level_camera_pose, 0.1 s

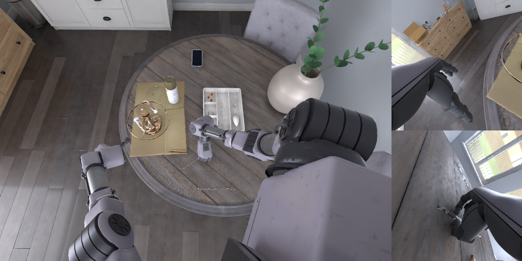R 37 984 234, -29 94 -17, 34 -6 -94, 0, tips 15 35 108, 22 56 108, 5 44 69, -11 41 61, -27 38 56. L -384 812 206, 0 100 0, 91 0 -41, 96, tips 15 12 123, 26 -105 124, 5 -106 125, -16 -106 122, -40 -102 103. Base. Camera 983, 0 93 37, 100 0 0
R509746309471594483534494406000t500500500i500500500m500500500r500500500l500500500 L404703301500600500591500459096t500500500i500500500m500500500r500500500l500500500 B500500500

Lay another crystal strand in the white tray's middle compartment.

R509745309470594483534494406000t501507497i499493497m500500497r500501497l500500499 L404703302
